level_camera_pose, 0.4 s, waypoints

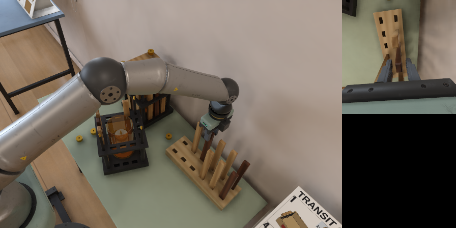R 192 760 521, 0 100 0, 76 0 64, 30. Base. Camera 985, 5 78 62, 100 -6 0
R548690380500600500576500564030 B500500500

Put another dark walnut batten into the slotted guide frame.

R548693380500600500576500565030
